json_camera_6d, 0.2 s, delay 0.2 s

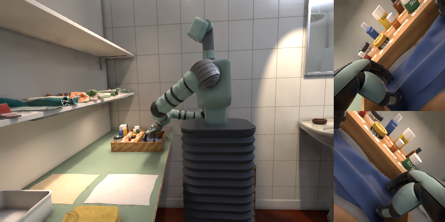R -92 188 1564, -2 99 14, -100 -3 9, 37, tips 12 15 105, 18 64 105, 3 64 105. L -113 214 1383, -2 99 14, 100 3 -9, 29, tips 13 -18 105, 18 -60 105, 4 -60 105. Base. Camera 438, -4 -99 -14
{"right": {"position": [-0.092, 0.188, 1.564], "rotation": [-0.091, 0.138, -0.986, -0.996, -0.029, 0.087], "gripper": 0.037, "thumb": [0.012, 0.015, 0.105], "index": [0.018, 0.064, 0.105], "middle": [0.003, 0.064, 0.105]}, "left": {"position": [-0.113, 0.214, 1.383], "rotation": [0.093, -0.135, 0.986, 0.996, 0.028, -0.090], "gripper": 0.029, "thumb": [0.013, -0.018, 0.105], "index": [0.018, -0.060, 0.105], "middle": [0.004, -0.060, 0.105]}, "base": [0.000, 0.000, 0.000]}

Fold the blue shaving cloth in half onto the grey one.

{"right": {"position": [-0.092, 0.199, 1.567], "rotation": [-0.090, 0.139, -0.986, -0.996, -0.029, 0.087], "gripper": 0.037, "thumb": [0.012, 0.015, 0.105], "index": [0.018, 0.065, 0.105], "middle": [0.003, 0.064, 0.105]}, "left": {"position": [-0.112, 0.225, 1.384], "rotation": [0.094, -0.136, 0.986, 0.995, 0.028, -0.091], "gripper": 0.029, "thumb": [0.012, -0.019, 0.105], "index": [0.018, -0.060, 0.106], "middle": [0.004, -0.060, 0.105]}, "base": [0.000, 0.000, 0.000]}
